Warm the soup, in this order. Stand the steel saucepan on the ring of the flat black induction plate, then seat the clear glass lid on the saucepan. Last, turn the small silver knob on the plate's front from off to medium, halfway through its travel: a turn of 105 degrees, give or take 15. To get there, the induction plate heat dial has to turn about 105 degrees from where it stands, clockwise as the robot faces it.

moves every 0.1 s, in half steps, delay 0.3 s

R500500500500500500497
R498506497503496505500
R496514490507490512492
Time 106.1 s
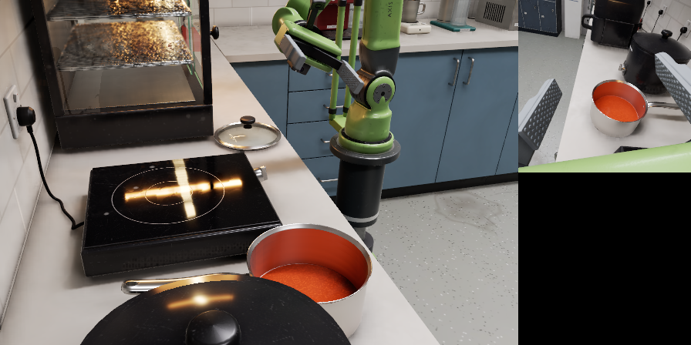C528 R531553435521514403413458475104

R491526482513482525500
R486538474520474535493
R483546468522468543500
R480550465524464549494
R478550464521462553500
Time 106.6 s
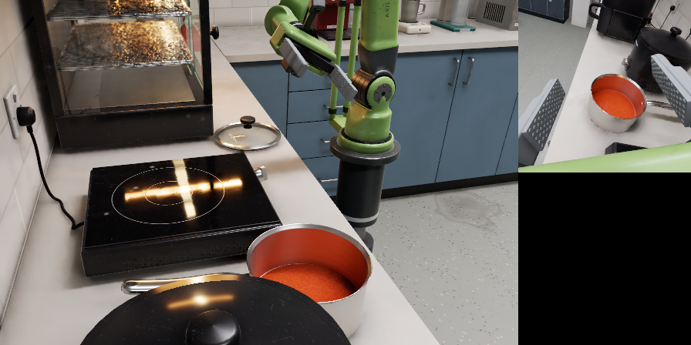C528 R529556433527523407421450465093

R474550467520464554493
R473550468518464555500
R473550468516464556493
R472548466516462556500
R472546466515462554494
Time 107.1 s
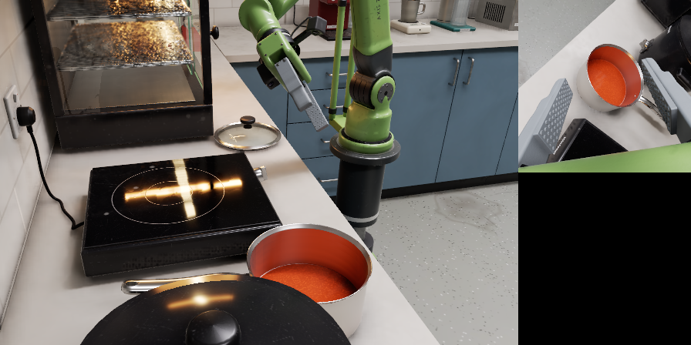C528 R524569424537554425463434435075

R469544465513462555500
R469544465512464554493
R468544464511462555500
R467544462511460555494
R467540462511460555500
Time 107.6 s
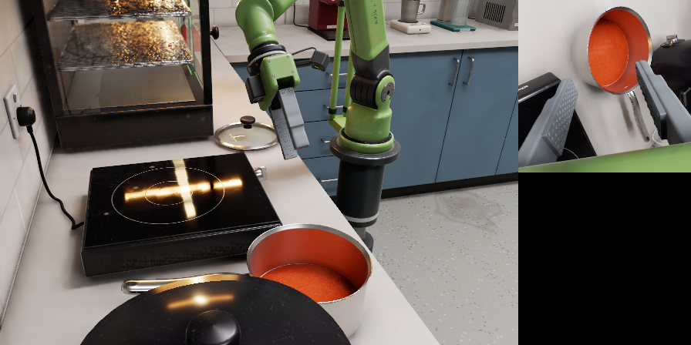C528 R517581416526579445520439423061

R466540460512458554494
R467536462510460550500
R469534463508462547500
R475528468506468539500
R481520477505476527500
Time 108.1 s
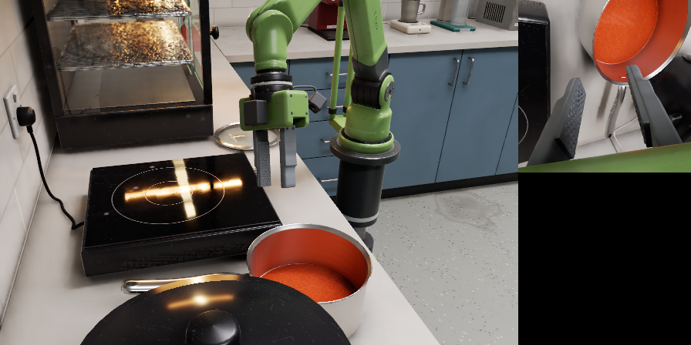C528 R508591406503591459568468434044

R488510489503486517500
R497504495503494508497
R500502500501500502497
R500500500500500500497
hold
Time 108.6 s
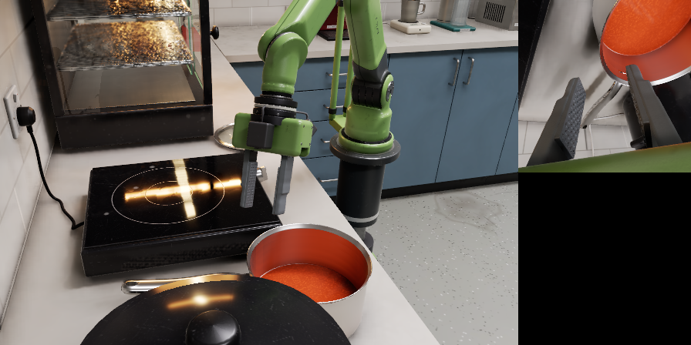C528 R503596400488592462587491451044

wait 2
R497514495
R495530489
R493548481
R492556476
R492558476
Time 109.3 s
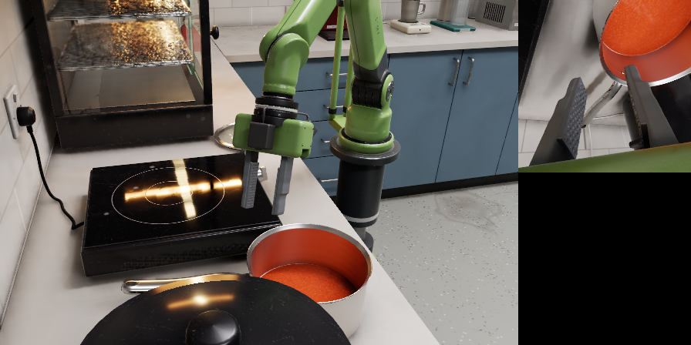C528 R503597400487592462587492451041

R493552478
R494548480
R494546480
R494540483
R496532486
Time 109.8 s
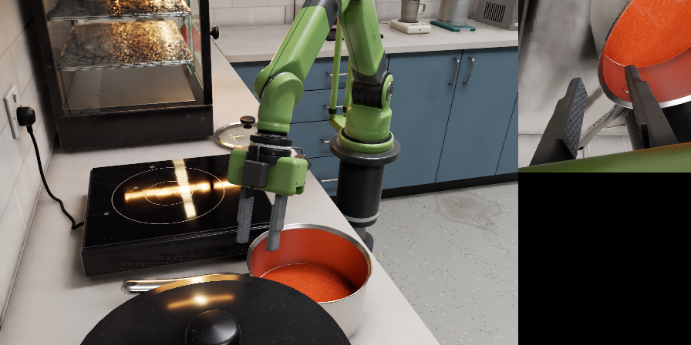C528 R501610394487592462587492451041

R497518492
hold
hold
R500500500500500500460
hold
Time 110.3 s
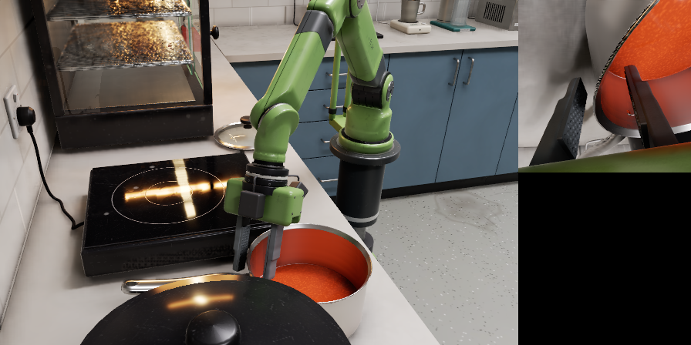C528 R500619390487592462587492451041

hold
hold
hold
hold
hold
R498500501500502500500
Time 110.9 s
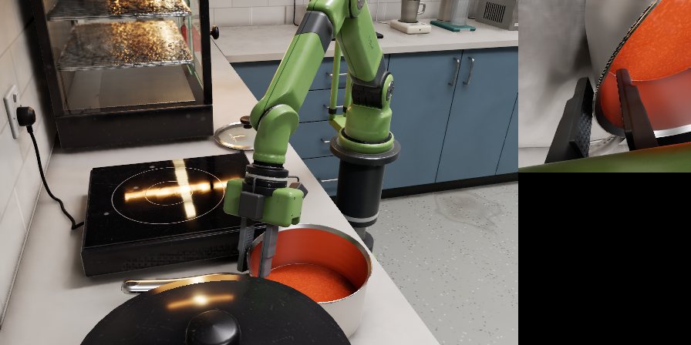C528 R500619390487592462587492451018

hold
hold
hold
R497486499
R497470499499502498500
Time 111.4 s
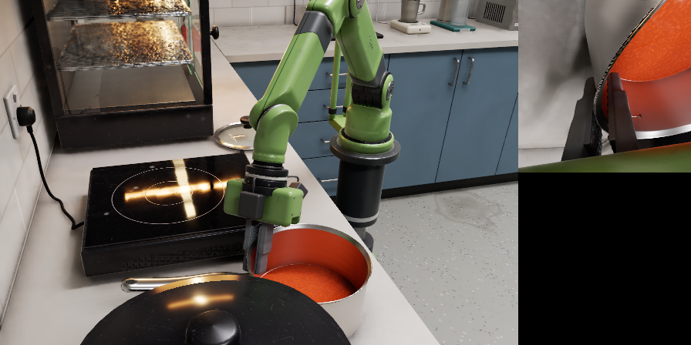C528 R500619390488592462587491451008

R497444502
R498426504497500495500
R494414506
R489418509
R489436509
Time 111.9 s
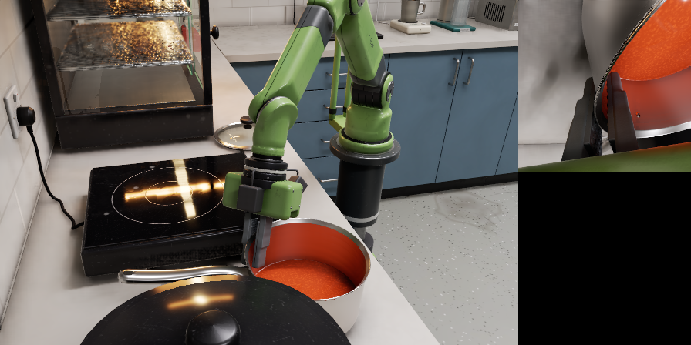C528 R500615391487592463587492450008

R494458506
R497476502
hold
hold
hold
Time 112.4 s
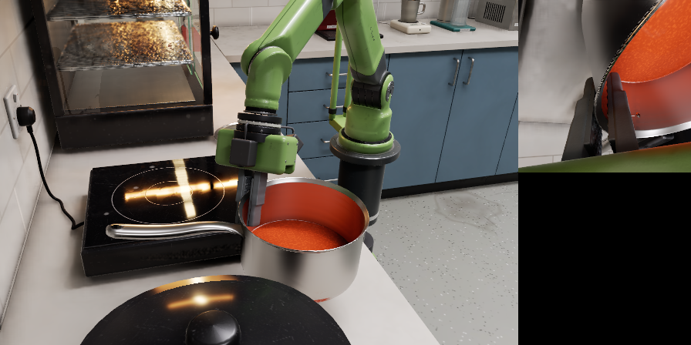C528 R497599393489592462587490451008

R492494514495506496500
R481494531495512496500
R463492554497520495500
R452492570499526494500
R441490587498532497500
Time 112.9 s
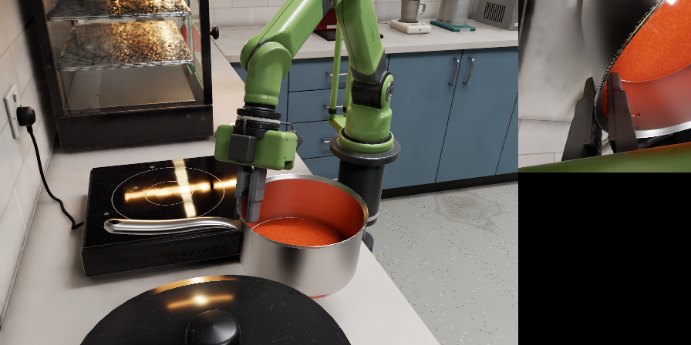C528 R497598394488592462586490450008

R436492594498536497500
R434492598498538497500
R434490598498538497500
R437490599499538498500
R436490597499536498500
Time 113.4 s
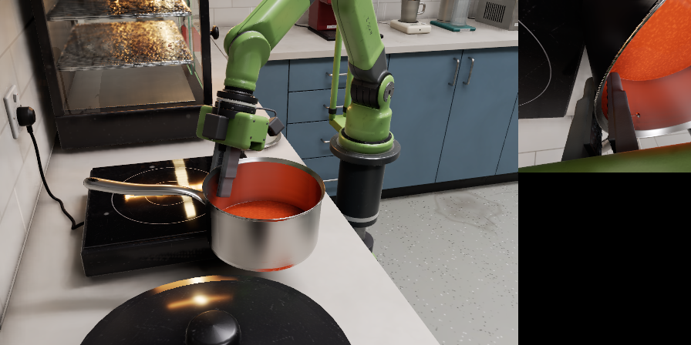C528 R484597412480591465571489431008

R436492597498536497500
R434490598496536498500
R436490597497536499500
R436492594497536499500
R447500581497532499500
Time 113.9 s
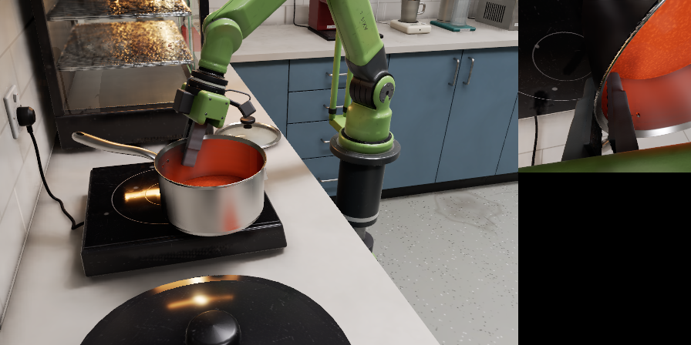C528 R467596437471592474545489411008

R459508563497524499500
R477522535497512499500
R491532513497504499500
R500532500
R501522497500500500500
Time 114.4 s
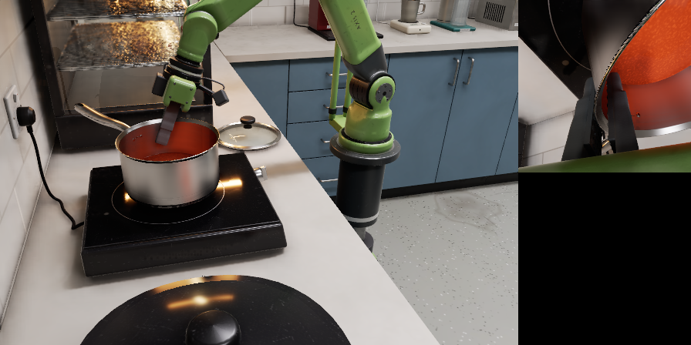C528 R453597459464592483518489402008

R501508497
hold
hold
hold
R503506501506500501528
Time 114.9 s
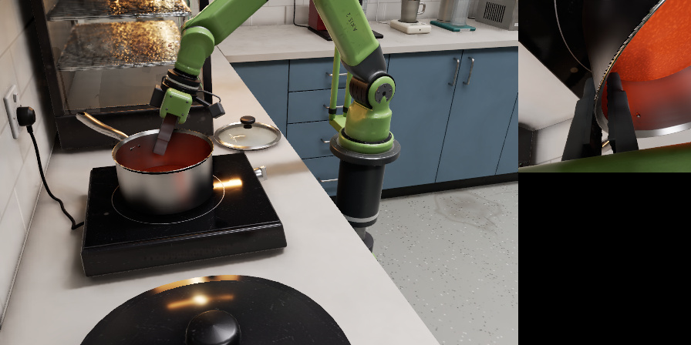C528 R452603460463592483516489402008

R503504501
hold
hold
hold
hold
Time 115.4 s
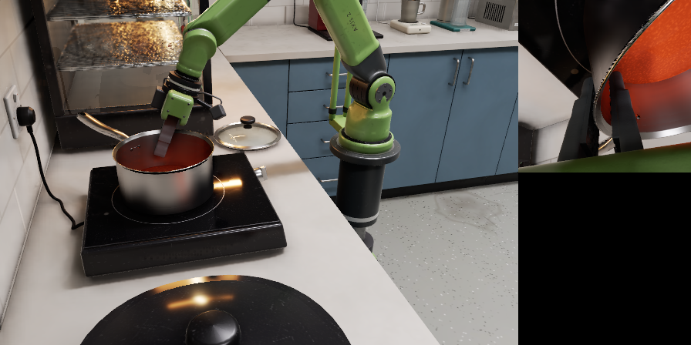C528 R452604460462591485516490402017

hold
hold
R508484505
R514464508
R524436511
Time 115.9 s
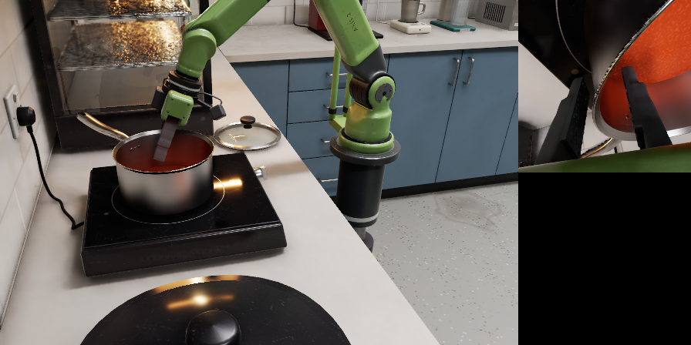C528 R452604460463592485516491402036

R534422516500500500503
R549422533500504500500
R561438552502510499506
R567466569502514496500
R573486582502518496504
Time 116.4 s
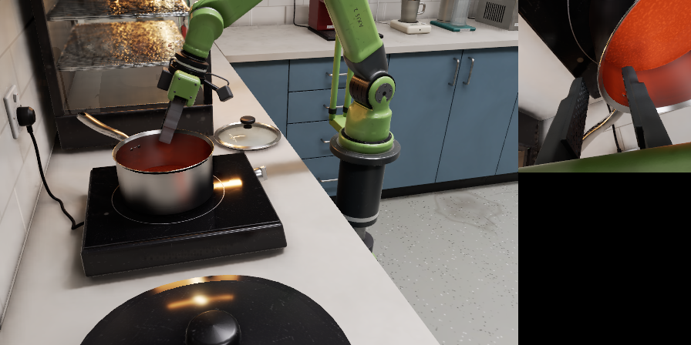C528 R456593462463592485516491402036

R575498590503520498500
R576500591503520498503
R574502595505520497500
R568508597505520497504
R562514598505520497500
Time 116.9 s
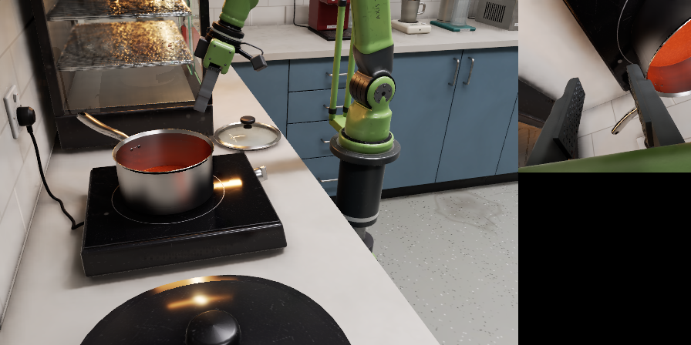C528 R473584480462592491504492400046

R555522603505520497504
R547528605505522497500
R541536607505522497504
R532542607503522498500
R525546607503520498503
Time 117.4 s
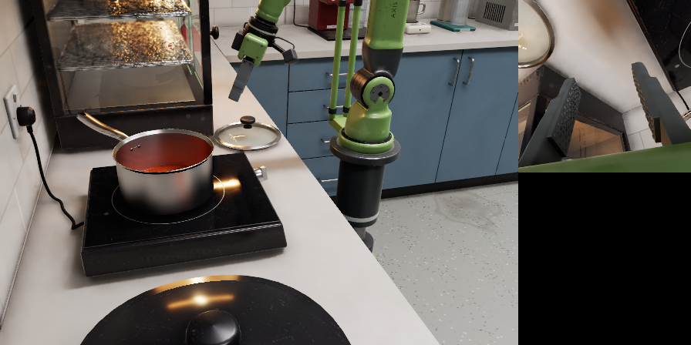C528 R490586504463593500487495401057

R518548604505520497500
R515548595505518497500
R509538575503514498500
R505526553503510498500
R502514529
